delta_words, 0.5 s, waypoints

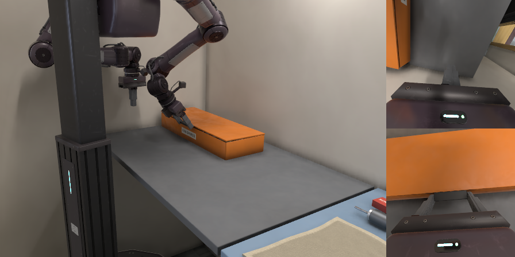R -33 395 1404, 50 81 31, 52 0 -85, 80. L -259 326 1476, 0 100 0, -76 0 -65, 0. Base. Camera 1278, 0 29 96, 100 -1 0

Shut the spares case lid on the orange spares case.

R right 1 down 7 away 2 tipleft 1 close 9 L away 1 tipaway 0 open 3 B500500500
